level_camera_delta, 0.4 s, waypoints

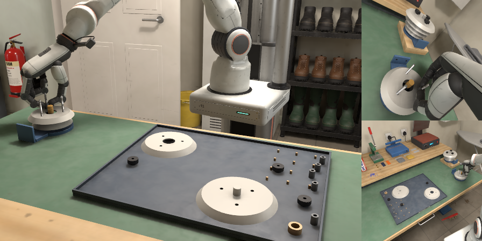R -408 381 1078, -4 100 -2, -87 -5 -50, 0, tips 25 49 154, 26 78 157, 9 63 91, -14 60 81, -31 59 74. Base. Camera 1263, 0 36 93, 100 0 0

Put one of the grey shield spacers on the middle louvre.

R500500500500500499504t500497500i500503500m500500500r500499500l500500500 B500500500
